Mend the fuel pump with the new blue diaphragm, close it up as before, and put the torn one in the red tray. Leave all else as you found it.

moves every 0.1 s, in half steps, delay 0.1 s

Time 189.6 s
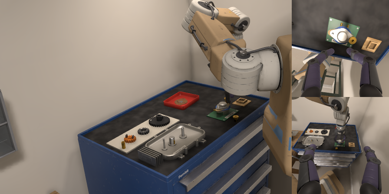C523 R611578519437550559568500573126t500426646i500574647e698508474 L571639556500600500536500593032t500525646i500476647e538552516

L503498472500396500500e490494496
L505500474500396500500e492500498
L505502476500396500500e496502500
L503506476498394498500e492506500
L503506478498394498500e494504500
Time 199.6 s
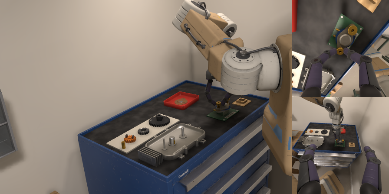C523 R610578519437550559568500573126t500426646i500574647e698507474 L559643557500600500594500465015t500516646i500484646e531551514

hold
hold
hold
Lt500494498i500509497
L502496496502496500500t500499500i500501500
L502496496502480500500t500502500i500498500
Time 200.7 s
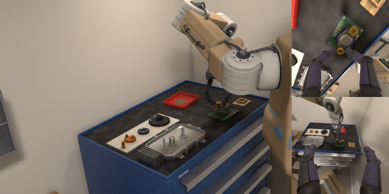C523 R611578519437550559568500573126t500426646i500574647e698507474 L559642557500600500600500493025t500521646i500479647e531551514

L502496498500382500500t500501500
L502498498500382500500e504512504
L502498496500380500500e508498502
L502496496500382500500
L502496496500382500500e506500502
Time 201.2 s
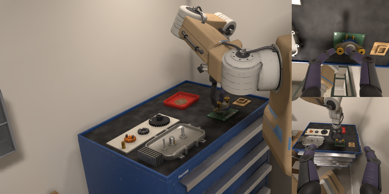C523 R611578519437550559568500573126t500426646i500574647e698508474 L559642557500600500552500585027t500522646i500479647e529555515

L500498496500382500500
L500496498500380500500e506502502
L500496498500380500500e506496500
L502496498500380500500
L502496496500378500500e506500502
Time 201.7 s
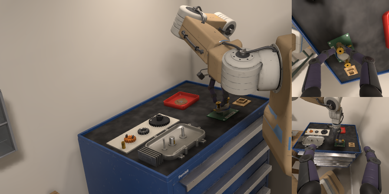C523 R611578519437550559568500573126t500426646i500574647e698508474 L559642557500600500450500587027t500522646i500479647e529555515

L502498496500382500500
L502498496500380500500e508498502
L500498496500382500500e504498500
L502496498500380500500e504500500
L502496498500380500500e506502502
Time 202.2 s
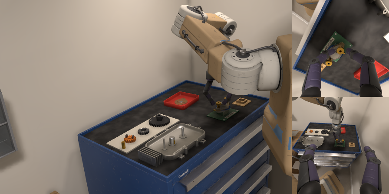C523 R611578519437550559568500573126t500426646i500574647e698508474 L559642557500600500400500496027t500522646i500479647e530555515

L502498496500380500500e504502502
L500498496500382500500e502498500
L500498498500382500500
L502498498502384500500e502504502
L500498496502388500500
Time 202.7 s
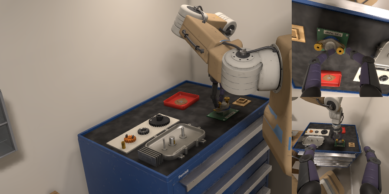C523 R611578519437550559568500573126t500426646i500574647e698508474 L559642557500600500456500410027t500522646i500479647e530555515

L500498496500428500500
L500498498500472500500
hold
hold
Lt500495500i500505500
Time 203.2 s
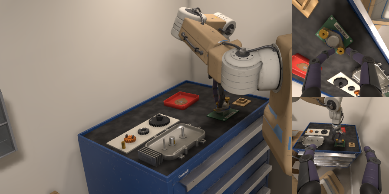C523 R611578519437550559568500573126t500426646i500574647e698507474 L559643557500600500509500400027t500522646i500479647e529556515

L504496496
Lt500495500i500505500
Lt500494500i500506500
Lt500499500i500506500
Lt500496498i500506497
Lt500489495i500516493
Lt500482491i500525487
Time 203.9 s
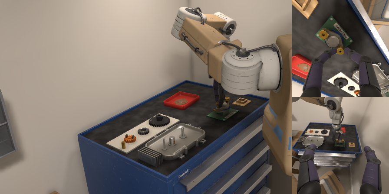C523 R611578519437550559568500573126t500426646i500574647e698507474 L559642557500600500509500400017t500518647i500484648e529556515

L502498496500502500500t500481491i500526487
L502496496500518500500t500481492
L502496496500542500500
L502496496500576500500i500526487e510484498
L502496498500604500500
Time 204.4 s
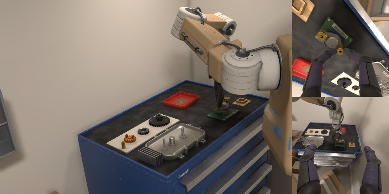C523 R611578519437550559568500573126t500426646i500574647e698507474 L559643557500600500495500400014t500516645i500485646e529556515

L502496498500616500500
L502496498500620500500
L502496498500618500500
L502496498500620500500e506496500
L502496498500622500500
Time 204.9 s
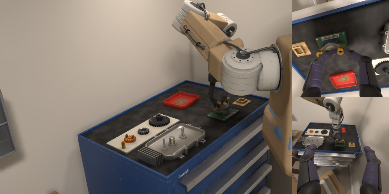C523 R611578519437550559568500573126t500426646i500574647e698508474 L559643557500600500413500451014t500516646i500485646e531551514

L502496498500618500500e502504502
L502496498502618500500
L502496498502618500500e504502502
L504496496500618500500e504506502
L504496496500622500500
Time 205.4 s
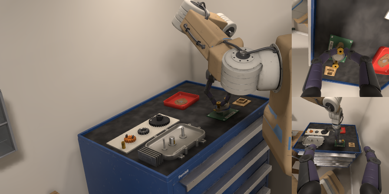C523 R610578519437550559568500573126t500426646i500574647e698508474 L559643557500600500416500554014t500516646i500485646e531551514

L504496498500620500500e504502502
L504496496500622500500e504506504
L504496496500618500500
L504496496502618500500e504502502
L504496496502620500500e502506502
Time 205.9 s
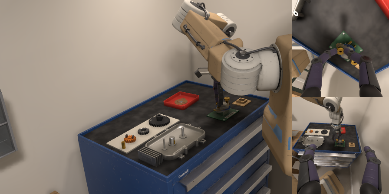C523 R610578519437550559568500573126t500426646i500574647e698508474 L559643557500600500509500600014t500516646i500485646e531551514

L504496496500618500500
L504496496500618500500e506502502
L504496496500618500500
L504496496500620500500e502504502
L504496494500618500500e500510504
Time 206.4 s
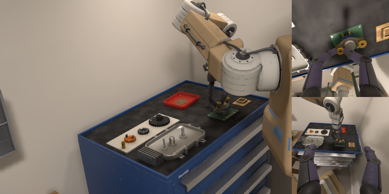C523 R610578519437550559568500573126t500426646i500574647e699508474 L559643557500600500592500538014t500515646i500485646e532550514

L502496494500620500500
L502496496500612500500
L502496496500572500500
L502496496500526500500
hold
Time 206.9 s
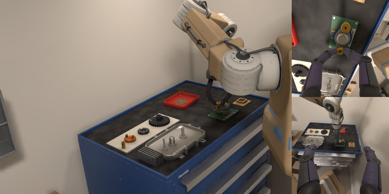C523 R611578519437550559568500573126t500426646i500574647e698508474 L559643557500600500585500447014t500515646i500484646e532549514

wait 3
L502496494
hold
hold
Lt500487494i500521491
L504496494500496500500t500496499i500507498
L504494494500480500500t500501500i500499500
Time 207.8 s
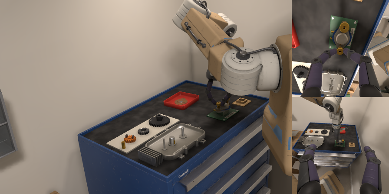C523 R610578519437550559568500573126t500426646i500574647e698508474 L559643557500600500584500446014t500515646i500484646e532549514

L502494496500460500500t500503500i500498500
L502496496500426500500t500506500i500497499
L502496496500396500500t500506500i500496499
L502496498500384500500
L500496498500382500500i500498500
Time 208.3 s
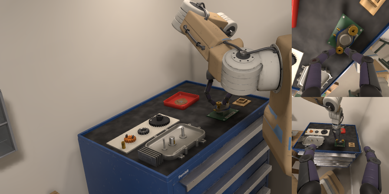C523 R611578519437550559568500573126t500426646i500574647e698508474 L559642556500600500600500494024t500520646i500479646e530552514

L500496498500382500500e500514504
L500498496500382500500
L502498496500382500500e506500502
L502498496500380500500
L502496498500380500500e508498502
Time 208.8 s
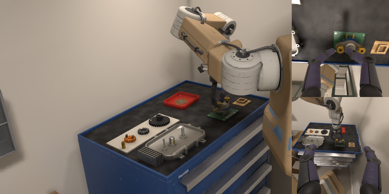C523 R611578519437550559568500573126t500426646i500574647e698508474 L559642556500600500553500585028t500522646i500477646e529555515

L500496498500380500500e508498502
L502496498500380500500e508500502
L502496496500382500500e506500502
L502498496500380500500
L502496498500382500500e506502502
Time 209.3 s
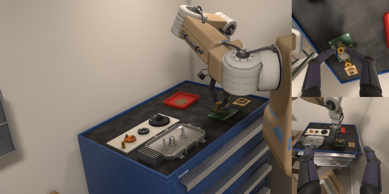C523 R611578519437550559568500573126t500426646i500574647e698508474 L559642556500600500449500586028t500522646i500477646e529554515

L500498498500380500500e506502502
L500496496500380500500e506500502
L500496496500380500500e504502502
L502498496500382500500e506500502
L502498498500380500500e504498500
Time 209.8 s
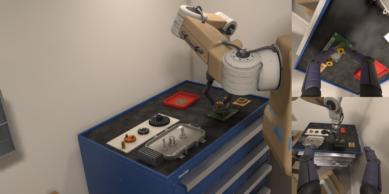C523 R611578519437550559568500573126t500426646i500574647e698508474 L559642556500600500400500497028t500522646i500477646e529555515

L502498498500382500500
L500498498500380500500e506502502
L500498496500380500500
L502498496500380500500e502500500
L502498496500386500500
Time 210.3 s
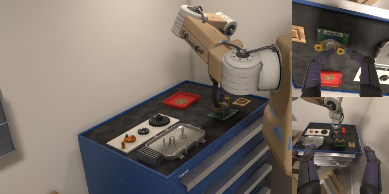C523 R611578519437550559568500573126t500426646i500574647e698508474 L559642557500600500456500410028t500522646i500477646e530555515

L502496498502428500500
hold
L500498496500496500500
hold
Lt500495500i500504500
